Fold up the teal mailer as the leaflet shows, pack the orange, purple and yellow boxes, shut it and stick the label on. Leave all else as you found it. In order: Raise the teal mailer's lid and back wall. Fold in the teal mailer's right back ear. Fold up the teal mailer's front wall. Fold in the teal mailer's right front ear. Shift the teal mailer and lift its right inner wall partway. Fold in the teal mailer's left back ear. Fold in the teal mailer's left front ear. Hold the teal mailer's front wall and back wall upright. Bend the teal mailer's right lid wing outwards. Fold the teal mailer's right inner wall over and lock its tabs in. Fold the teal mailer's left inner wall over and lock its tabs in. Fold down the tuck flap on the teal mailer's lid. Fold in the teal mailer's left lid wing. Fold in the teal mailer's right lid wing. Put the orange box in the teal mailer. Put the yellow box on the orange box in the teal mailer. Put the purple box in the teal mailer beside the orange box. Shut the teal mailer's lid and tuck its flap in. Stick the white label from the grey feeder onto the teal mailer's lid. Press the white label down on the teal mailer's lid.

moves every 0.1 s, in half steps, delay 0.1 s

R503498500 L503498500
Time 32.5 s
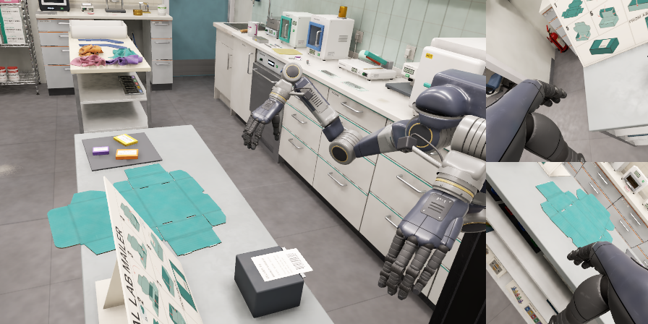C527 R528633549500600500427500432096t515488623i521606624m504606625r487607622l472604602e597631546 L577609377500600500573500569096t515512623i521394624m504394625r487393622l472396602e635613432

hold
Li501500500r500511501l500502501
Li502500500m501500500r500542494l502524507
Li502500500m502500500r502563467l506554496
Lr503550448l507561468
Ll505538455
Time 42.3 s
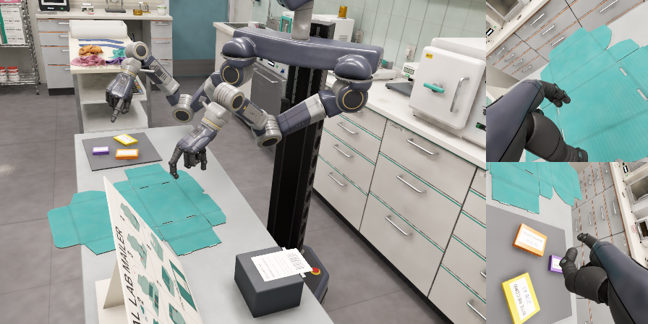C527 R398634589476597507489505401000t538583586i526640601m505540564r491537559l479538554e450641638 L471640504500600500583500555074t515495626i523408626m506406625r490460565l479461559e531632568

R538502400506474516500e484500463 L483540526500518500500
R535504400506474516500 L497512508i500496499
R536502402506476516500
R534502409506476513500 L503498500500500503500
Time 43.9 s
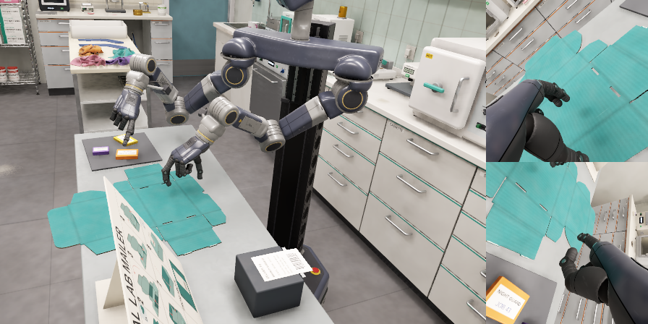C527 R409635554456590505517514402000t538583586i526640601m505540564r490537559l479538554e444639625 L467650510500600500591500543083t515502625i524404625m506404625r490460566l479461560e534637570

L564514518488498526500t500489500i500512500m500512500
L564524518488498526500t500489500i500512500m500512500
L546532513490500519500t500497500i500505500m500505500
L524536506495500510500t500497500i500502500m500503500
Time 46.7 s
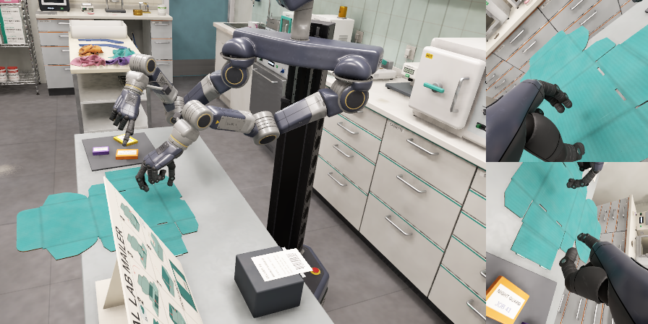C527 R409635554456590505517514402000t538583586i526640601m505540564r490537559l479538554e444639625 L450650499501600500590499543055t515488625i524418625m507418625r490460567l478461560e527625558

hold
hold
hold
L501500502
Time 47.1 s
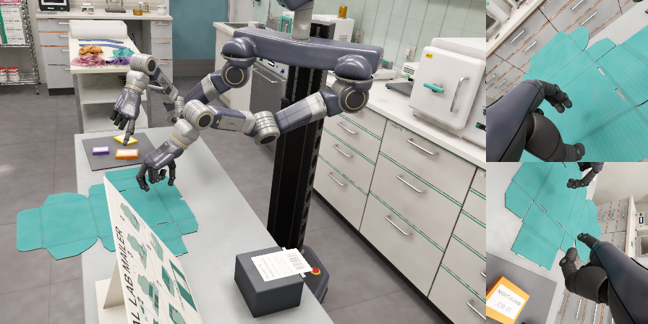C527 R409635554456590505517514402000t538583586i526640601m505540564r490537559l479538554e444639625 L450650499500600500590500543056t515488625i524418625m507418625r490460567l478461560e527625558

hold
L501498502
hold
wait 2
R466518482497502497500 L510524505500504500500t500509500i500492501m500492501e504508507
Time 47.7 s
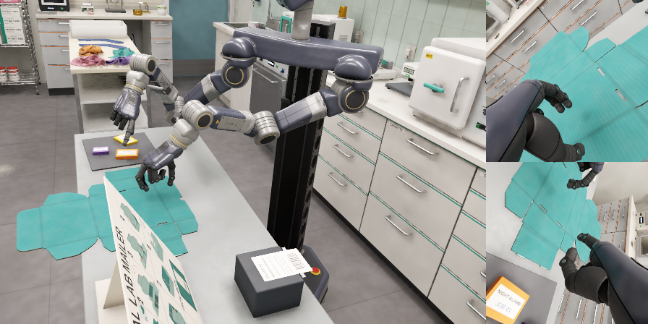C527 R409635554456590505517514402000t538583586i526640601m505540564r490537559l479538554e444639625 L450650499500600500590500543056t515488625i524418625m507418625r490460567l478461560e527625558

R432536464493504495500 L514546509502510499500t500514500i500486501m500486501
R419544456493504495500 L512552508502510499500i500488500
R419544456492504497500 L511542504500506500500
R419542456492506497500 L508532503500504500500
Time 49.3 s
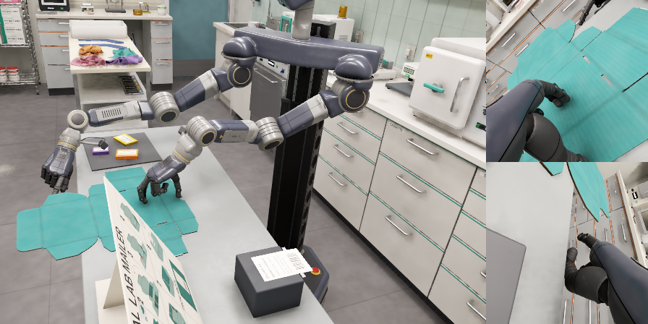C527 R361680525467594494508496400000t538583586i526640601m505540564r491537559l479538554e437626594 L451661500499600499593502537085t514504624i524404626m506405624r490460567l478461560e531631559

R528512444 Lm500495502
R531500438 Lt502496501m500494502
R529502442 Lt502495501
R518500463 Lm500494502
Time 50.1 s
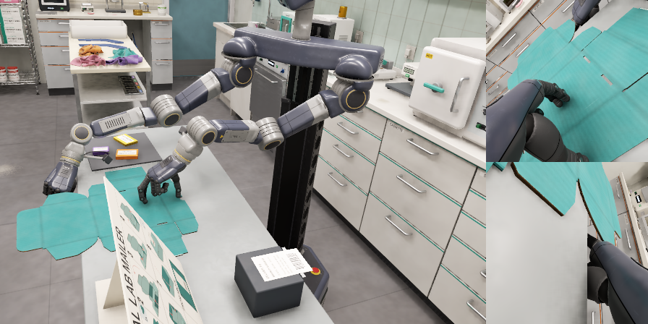C527 R369683510466594494508496400000t538583586i526640601m505540564r491537559l479538554e441626585 L451661500498600499593502537084t515504624i524404626m506405625r490460567l478461560e531631559

R502484499e493502514 Lt502494501m499492502
R500468497e492498515
R500460497i500500499e492494512
R502458496 Lm500491501
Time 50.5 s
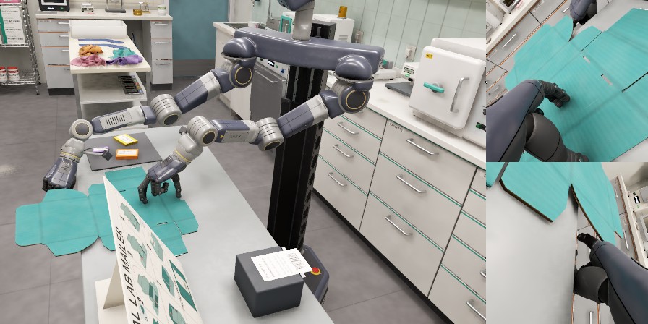C527 R369679510466594494508496400000t538583586i526640601m505540564r491537559l479538554e440626587 L451661500498600499593502537084t515503624i524404626m506405626r490460567l478461560e531631559

R503456495i501501499
R505452493i501502499
R506446489i500500501
R512442487i499500500
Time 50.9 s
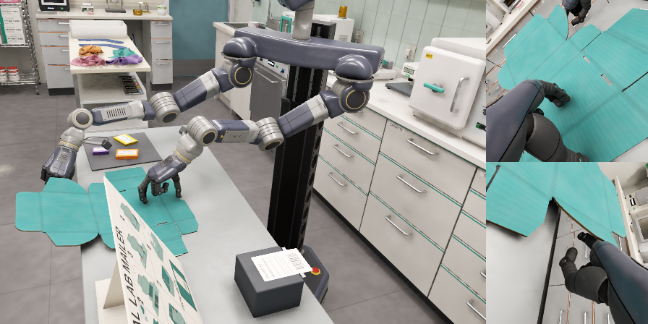C527 R370669510466594494508496400000t538583586i527642599m505540564r491537559l479538554e438625589 L452661500498600499593502537084t515503624i524404626m506405626r490460567l478461560e531631559

R522440489504500502500i499499501 Lt502494502m499490501
R529442493505500503500i499501499
R536444498507498505500i500502497 Lm500490500
R537450500508498503500i501505494 Lt501497500m501494500
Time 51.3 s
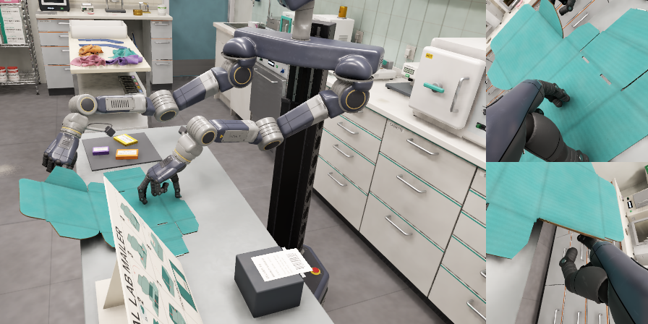C527 R374656508464593496508499400000t538583586i525640601m505540564r491537559l479538554e437624591 L451661500499600499593502537083t515502625i524404626m505404626r490460567l478461560e531631559

R526472499i503505494 Lt500493501i500503501m501502500r500500498l500500498
Ri505505494 Lt500486501i499507501m501507500r500500497l501500497
R505500496i506504494 Lt500481501i499509501m501510500r500500497
Ri507504494 Lt500482501r500500497l501499497
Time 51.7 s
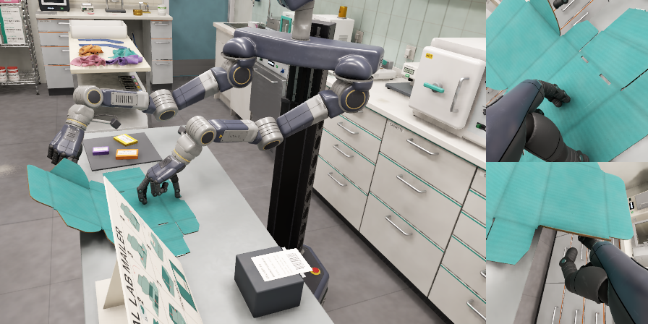C527 R377651509463593499508502400000t538583586i525641600m505540564r491537559l479538554e436624593 L451661500499600500593501538083t515503625i524406626m505404625r490460564l479461558e530630559

R509494498501498502500i507504494 Lt500484501i500506500m501507500r500500497
R521474500505496503500i505505494 Lt501486501i500505500m501504501r500500497l500500498
R532452504510496505500i502505494 Lt501489501i500503500m501502501r500500497l500500498
R541442507509496508500i499505494 Lt500492500i501502500m501500501l500500498
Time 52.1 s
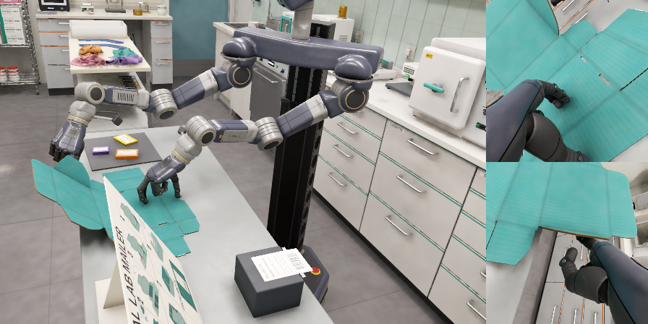C527 R380647510462593501509505401000t538583586i530641600m505540564r491537559l479538554e436623593 L451661500499600500593501538081t515502625i523406626m506408624r490460561l479460555e530630559

R545442511509496508500i495505494e489484515 L508538506t500494500i501500500m501499501r500499497l500499498
R550446515510496505500i492505493 Lt499496500m501499501r500499499
R553452518508496503500i493505493 L508538506502502496500t499497501i501500500m501498501r500499500l500500501
R558466518505494503500i496504493 Li501499500r500500502l500500502
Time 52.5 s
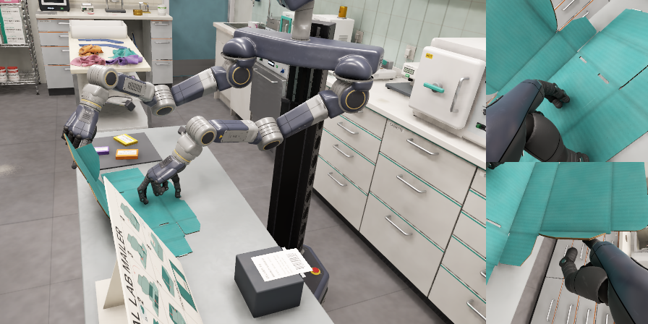C527 R389635514457590506511512401000t538583586i523645596m505540564r491537559l479538554e434620596 L451661500499600500592501538081t516502624i523406625m506407624r490459558l479459553e530631559

R564484521504494499500i503504494 Lt499498501r500500503l500501503
R564508521504496489500i511503495 Lr500500503
R557528522503498479500i513504494 Lt499499500m500497501r500500503l501501502
R545542521505502472500i513503494 Ll501500502
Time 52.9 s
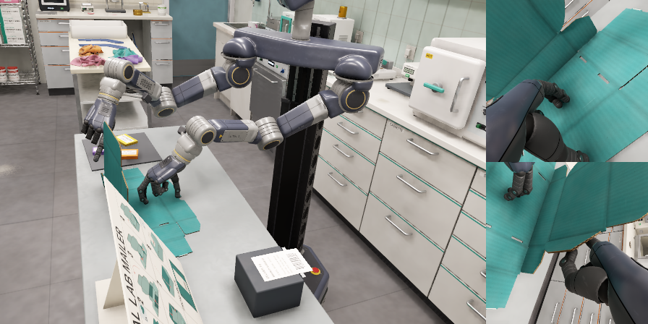C527 R402633519461592507514513402000t538583586i526646594m505540564r491537559l479538554e434623600 L451661500500600500592500538081t516502625i523405625m506407624r490459562l478460556e530630559

R537550521506506468500t499500500i510501496
R527552516507508465500t496500498i504499501 Lt499500500r500501501
R519552513507508465500t497497500i494499503 Ll500500501
R518552511505510472500t497498499i487497504 Li500499500
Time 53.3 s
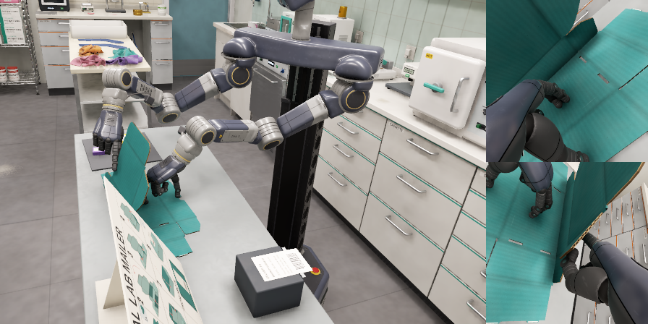C527 R410644523485598511512513402000t536583585i535647592m505540564r491537559l479538554e437629601 L451661500500600500592501538081t516502625i523405625m506407624r491460564l479460558e530630559

R521550511503512479500t499500499i487494508e515526514 Lr499500501
R525542513501514489500t497501496i487488511
R529534512502512496500t497501495i493487512 Lm501497501
R529530512503508500500i501488511
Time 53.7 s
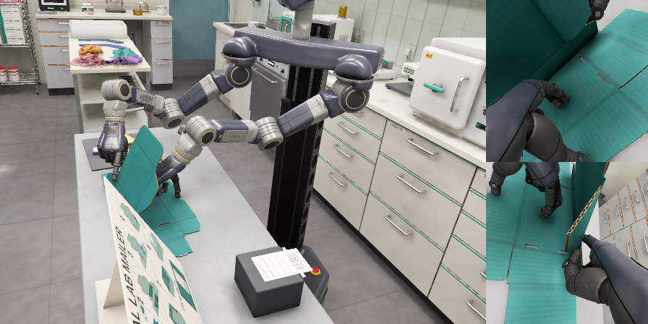C527 R415653526500599513505513401000t532582582i516639601m505540564r491537559l479538554e441635604 L451661500499600500593501538081t515502624i523405625m505407624r490460565l479460558e530630559

R526528512501506502500i511491509
R516520510t503500504i511496505
R508512503t504500506i512499502
Rt505500506i512500500
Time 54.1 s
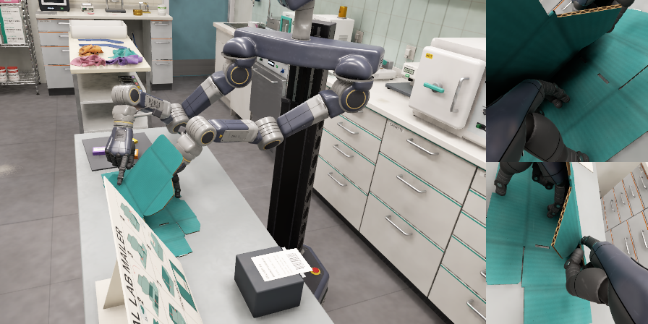C527 R419657528500599511499511401000t532583581i518639602m505540564r491537559l479538554e445641607 L451661500499600500592501538081t516502625i523405625m506407624r490460565l479460558e530630559

Rt504501504i512501499
Rt501500502i512501499
R503502497t498499499i512499500
R481486490506492498500t498497500i512496503
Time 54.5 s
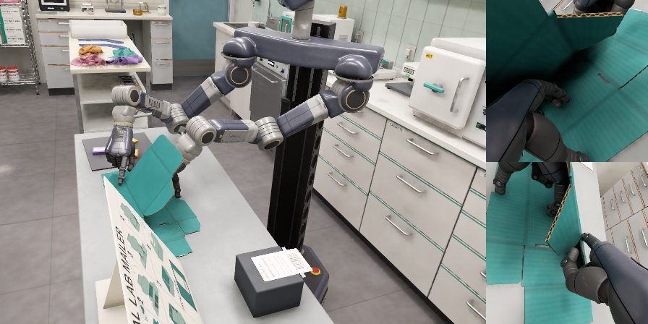C527 R419657528500599512498512401000t536583585i523643598m505540564r491537559l479538554e445642607 L451661500499600500592501538081t515502624i523405625m506407624r490460565l479460558e530630559

R457470484509492495500t498498499i511494505
R450466488511502491500t501500500i509492507
R452472500514514488500t502502501i501494506
R460486511516520488500t503502501i493496506
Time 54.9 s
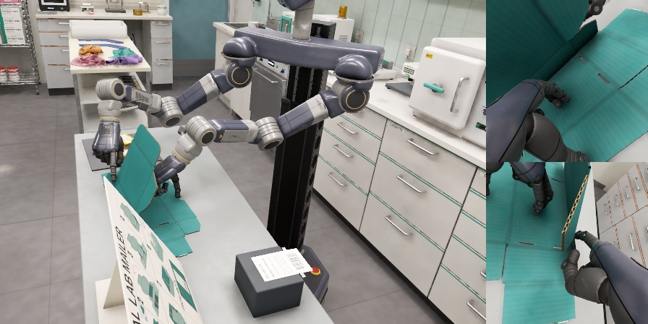C527 R411652526507598518498518402000t535581585i535637602m505540564r491537559l479538554e440633602 L451661500499600500592501538081t516502624i523405625m506407624r490460565l479460558e530630559

R465496520515524492500t502501501i488496505
R463514540512524495500t502500501i488501500
R462526554507522496500t501500500i488505493
R475520538503512497500t501500500i497506494
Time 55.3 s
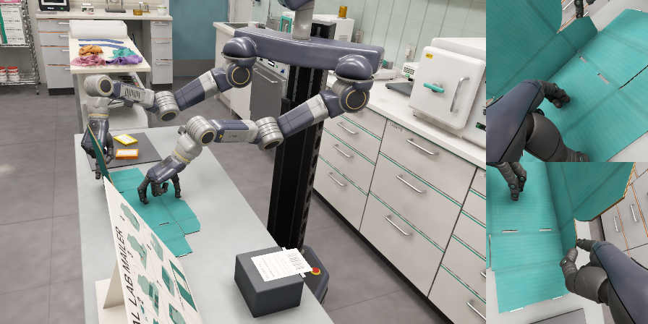C527 R402653534517595525483528406000t537583586i521634607m505540564r491537559l479538554e437628601 L451661500499600500592501538081t516502624i523405625m506407624r490460565l479460558e530630559

R492508512502504499500i505505495
Ri508505495
Ri506505495
hold
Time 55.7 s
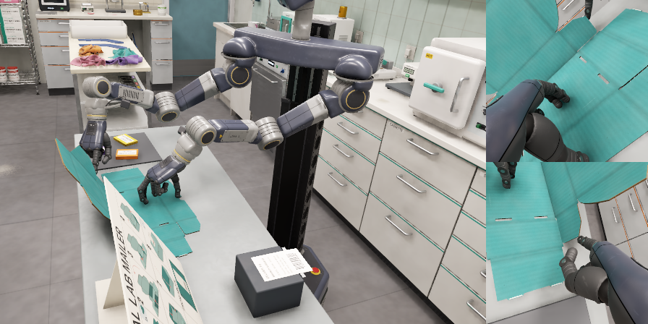C527 R400654537519595526479529407000t538583586i524639602m505540564r491537559l479538554e437629603 L451661500499600500592501538081t516502624i523405625m506407624r490460565l479460558e530630559

Ri503505494
R499500498i503504494
R497500497i501501498
Ri499500500
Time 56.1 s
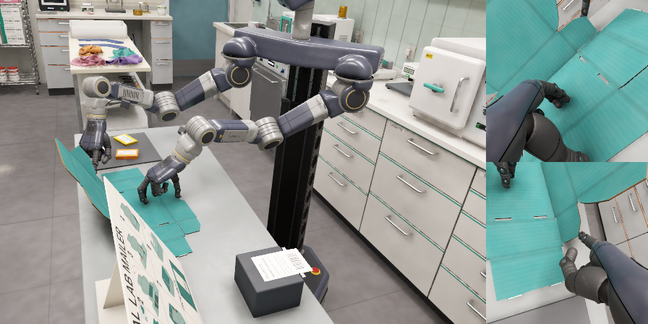C527 R400654537518595526479529407000t538583586i527643597m505540564r491537559l479538554e437629603 L451661500499600500592501538081t516502624i523405625m506407624r490460565l479460558e530630559

Ri499500500
R502502499
hold
Re497496505
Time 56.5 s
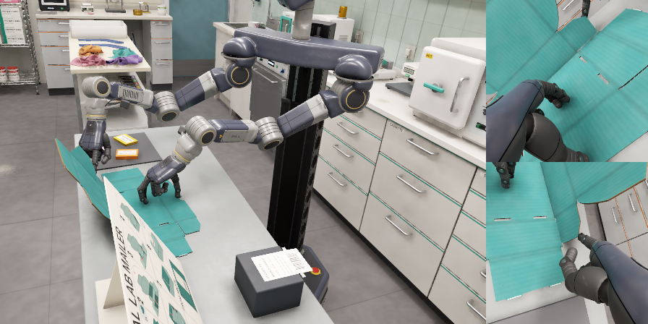C527 R400654537518595526479529407000t538583586i526642600m505540564r491537559l479538554e437629603 L451661500499600500592501538081t516502624i523405625m506407624r490460565l479460558e530630559

Re498492507 L505540506e508506503
R500502500i501503496e504492505 Le510502505
Ri501503497e507490502 Le513498502
Ri501501498e508484503 L508540506e514494501
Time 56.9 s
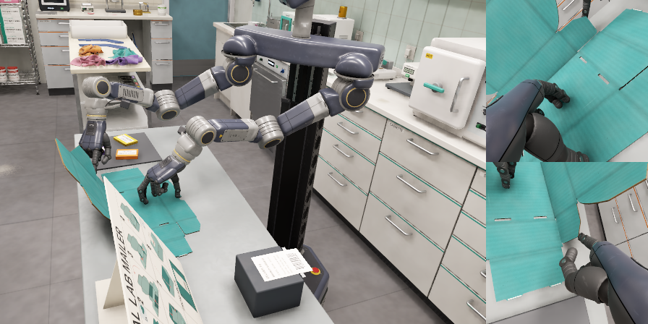C527 R400655537518595526479529407000t538583586i526642599m505540564r491537559l479538554e437627604 L451661500499600500592501538081t515503624i523406626m506407624r490460565l479460558e530629559

Ri500499500e508480503 Le515488502
Ri500497503e511480504 Le516486500
Re510478502 Le516486500
Re510478502 Le514484498
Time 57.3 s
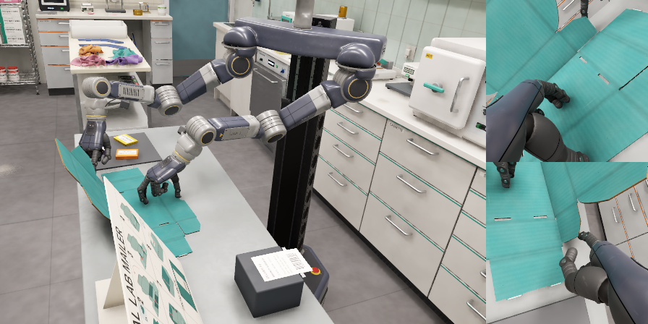C527 R400655537519595526479529407000t538583586i526641599m505540564r491537559l479538554e439623605 L451661500499600500592501538081t516503624i523406626m506407624r490460565l479460558e532624559

Re508478503 Le514484498
R500500497e507480502 Le513486497
Re507484502 L508538506e513490497
Re504488502 Le511494498
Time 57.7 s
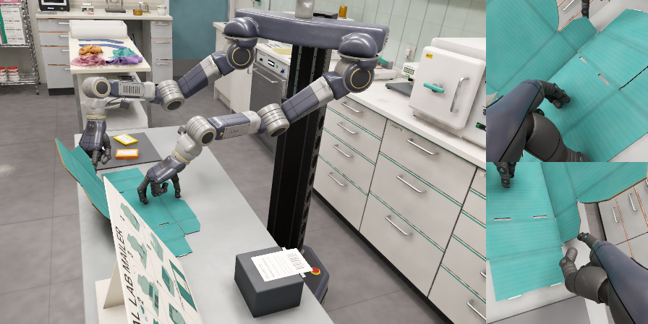C527 R400655537519595526479529407000t538583586i526640600m505540564r491537559l479538554e440618605 L451661500499600500592501538081t516503624i523406626m506408624r490460565l479460558e534618559

hold
hold
hold
hold
R515500492500496497500
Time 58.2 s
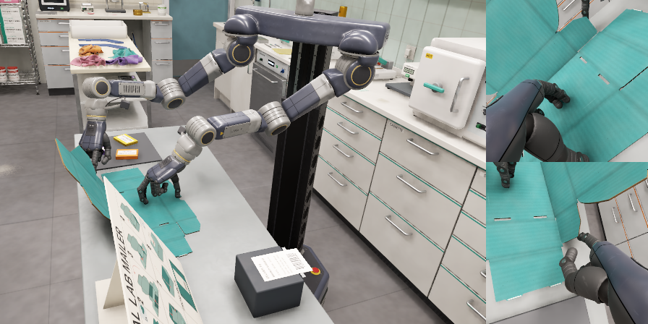C527 R400655537518595526479529407000t538583586i526640600m505540564r491537559l479538554e441617605 L451661500499600500592501538081t516503624i523406626m506408624r490460565l479460558e534617558

R532500485499494493500
R547492490497500487500
R557482498498508483500
R560480493501514486500i502500500
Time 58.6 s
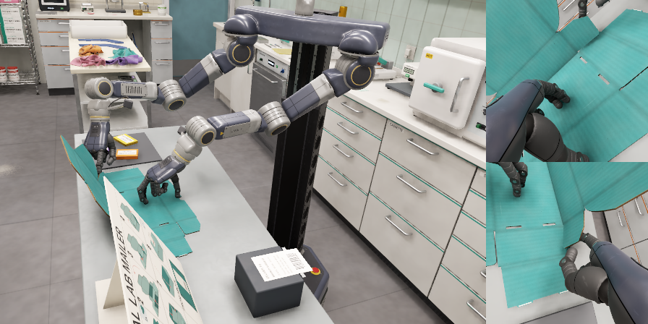C527 R406654535523594524482529406000t538583586i525640601m505540564r491537559l479538554e442619605 L451661500499600500592501538081t516503624i523406626m506408624r490460565l479460558e534617558

R561482481504518489500i503501500
R560488471508520493500
R556492467511520498500i504501500
R548498466513518499500
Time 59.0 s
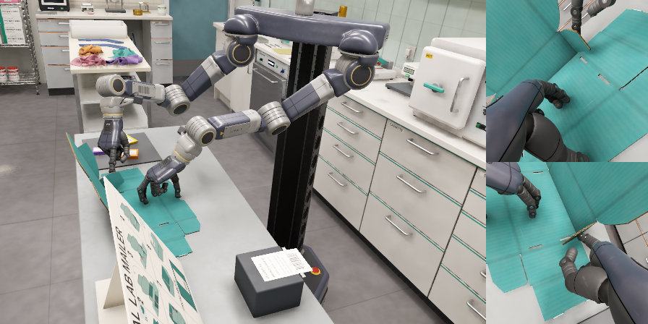C527 R420650532534591523472533410000t538583586i526641600m505540564r490537559l479538554e446623604 L451661500499600500592501538081t516503624i523406626m506408624r490460565l479460558e534617558

R535502467511516501500e500492479
R526506466510514499500i501505494
R524506466510514499500i498505494
R522510465509514498500i496505494
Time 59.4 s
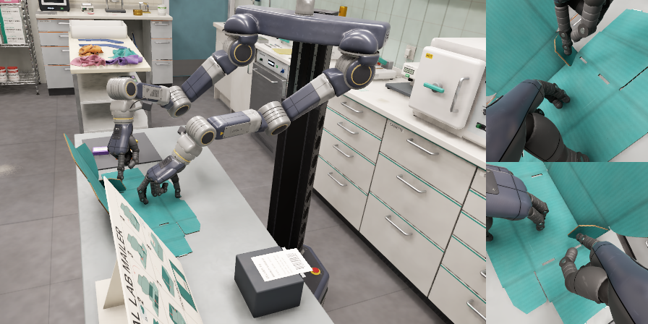C527 R428650525537589526460541418000t538583586i529641600m505540564r491537559l479538554e446622599 L451661500499600500592501538081t516503624i523406626m506408624r490460565l479460558e534616558

R518514466507512499500i495505493
R510516472504510502500i497503496
R507516478501510502500i500502497
R504516480501508502500i504500500
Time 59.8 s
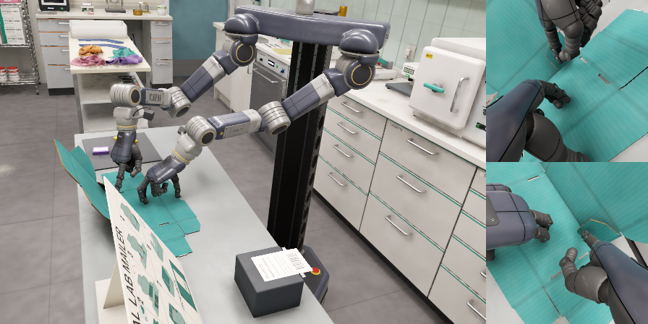C527 R432652518540588527453545424000t538583586i523647593m505540564r491537559l479538554e447621594 L451661500499600500592501538081t516503624i523406626m506408624r490460565l479460558e534616558

R503514482501508502500i507498503
R501512480501508502500i509497504
R498512483501508502500i507496504
R498508489i502497504
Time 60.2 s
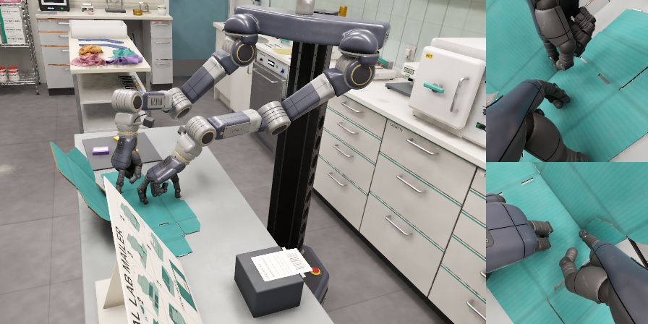C527 R433656514541588525448545428000t538583586i530645595m505540564r491537559l479538554e448621591 L451661500499600500592501538081t516503624i523406626m506408624r490460565l479460558e534616558

Ri496501499
Ri489505493
Ri488505493
Ri488503495
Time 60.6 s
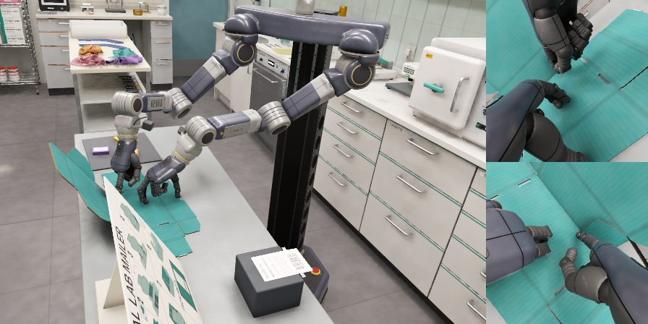C527 R433656512541588525446545429000t538583586i530642599m505540564r491537559l479538554e449621590 L451661500499600500592501538081t516503624i523406626m506408624r490460565l479460558e534616558

Ri488500499
Ri488497503
R495498504500504503500i493495506
R498490513491504511500i503495506
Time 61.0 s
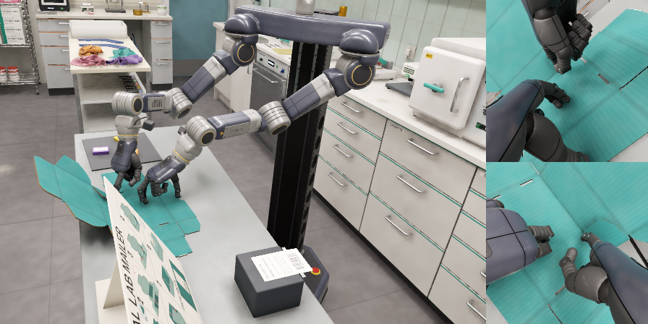C527 R433656513541588525447545428000t538583586i518641598m505540564r491537559l479538554e449621590 L451661500499600500592501538081t516503624i523406626m506408624r490460565l479460558e534616558

R503482524482506519500i512495506
R505476536480506523500i512500501
R507472542480504523500i513504496
R509468556486504520500i504504495e527534561
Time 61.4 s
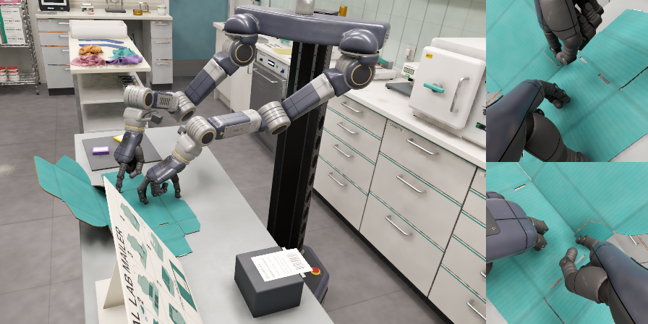C527 R433653517530594513439530426000t538583586i527636605m505540564r491537559l479538554e452627599 L451661500499600500592501538081t516503624i523406626m506408624r490460565l479460558e534616558

R512462575492504518500i498503497e526528560
R523464581496502514500i494503497
R537470579499500511500i496504496
R556480570501496513500
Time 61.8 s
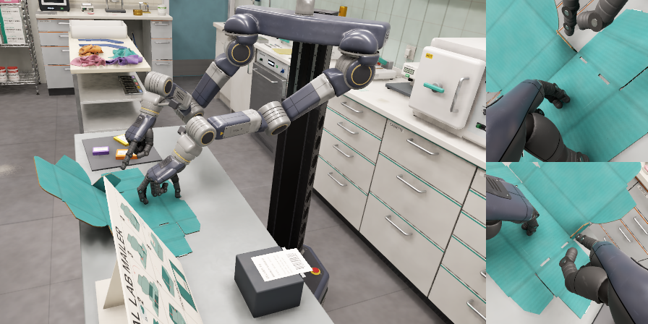C527 R436645532516599504434514426000t538583586i528640602m505540564r491537559l479538554e459635612 L451661500499600500592501538081t516503624i523406626m506408624r490460565l479460558e534616558

R572492562501492513500
R578496556502490511500e576534529
R575496549502490511500i500499500e578528522
R548498530
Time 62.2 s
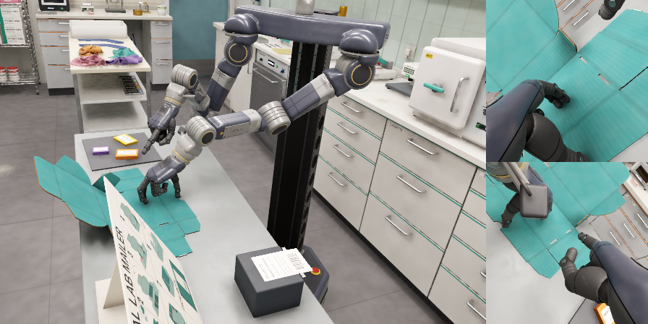C527 R449642547506600503436506423000t538583586i527642599m505540564r490537559l479538554e474643620 L451661500499600500592501538081t516503624i523406626m506408624r490460565l479460558e534616558

R516502510i500499501
hold
hold
hold
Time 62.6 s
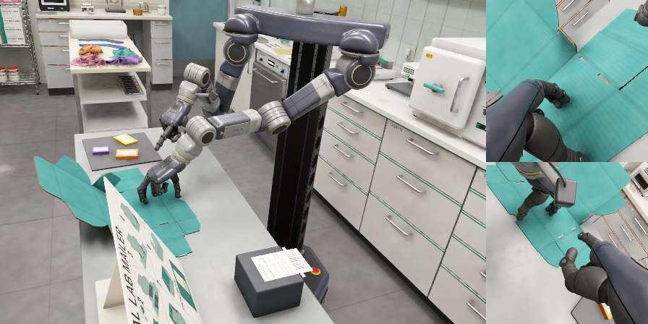C527 R455641551503600503438504422000t538583586i526641600m505540564r491537559l479538554e481645621 L451661500499600500592501538081t516503624i523406626m506407624r490460565l479460558e534616558

hold
hold
R500502497
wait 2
R499502498
hold
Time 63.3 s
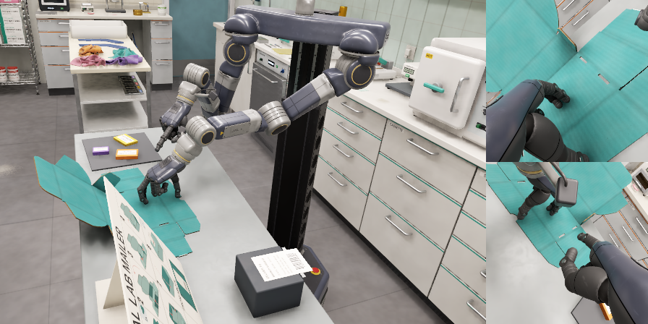C527 R455641551503600504438505422000t538583586i526641600m505540564r491537559l479538554e481645621 L451661500499600500592501538081t516503624i523406626m506408624r490460565l479460558e534616558

hold
R500500497 L510538505 B500501499
R500500494501498502500 B500501497
L513538502502500496500 B501501496
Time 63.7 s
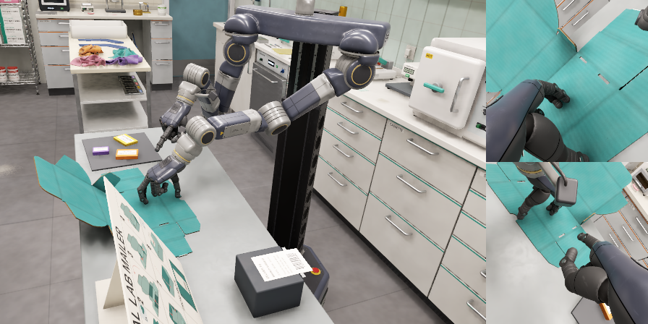C527 R455642551503600504438505422000t538583586i526641600m505540564r491537559l479538554e481645621 L451661500499600500593501538081t516503624i523406626m506408624r490460565l479460558e534616558

R500502494500498500500 L513538502 B501502495
R500502494 L513538502502500496500 B501503494
R502500493500496500500 L514538501 B502504493
R501500492500496500500 L517538501502498496500 B502504491
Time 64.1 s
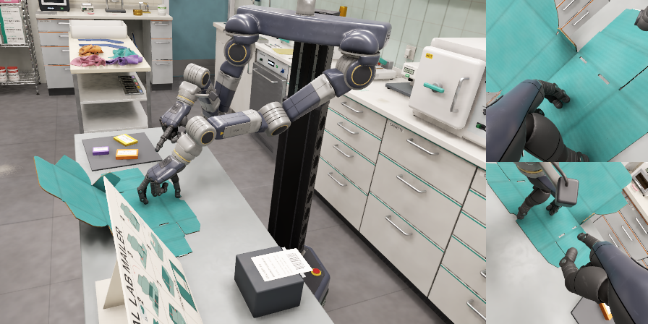C527 R455642551503600504438505422000t538583586i526641600m505540564r491537559l479538554e481645622 L451661500499600499593501538081t516503624i523406626m506408624r490460565l479460558e534617558

R499502490500496500500 L517538498 B502504490
R501502492500496500500 L517538498502498496500 B502505489
R502502490500496500500 L519538497502496496500 B502505488
R504500489500494500500 L520538496 B502506487
